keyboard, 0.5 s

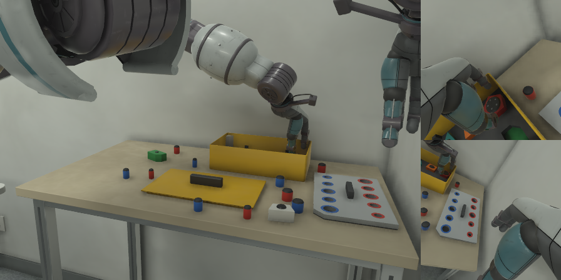R 309 114 544, 0 100 0, 58 0 81, 119, tips 21 -14 152, 30 130 154, 6 130 155. L 267 286 1014, 4 100 7, -53 8 -84, 25, tips 19 -44 153, 30 -123 154, 9 -55 93. Base. Camera 351, 0 25 97, 100 -2 0

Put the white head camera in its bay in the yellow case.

L> r36 x1
